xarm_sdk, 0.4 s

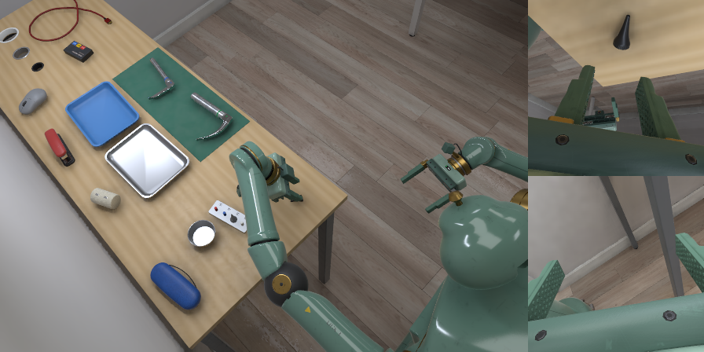R 412 -250 756, 33 88 -35, 90 -41 -17, 110. L 647 5 877, -30 -39 -87, 75 -66 3, 42. Camera 264 379 1874, 41 -30 -86, -73 -67 -11
right.set_servo_cartesian([412.2, -249.6, 756.2, -153.6, -67.2, 41.0])
right.set_gripper_position(850)
left.set_servo_cartesian([646.9, 5.0, 876.9, 177.7, 29.5, 47.7])
left.set_gripper_position(323)

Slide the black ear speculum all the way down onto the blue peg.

right.set_servo_cartesian([412.0, -249.4, 756.1, -153.6, -67.2, 41.0])
left.set_servo_cartesian([652.5, 0.8, 875.2, 179.8, 29.1, 50.1])
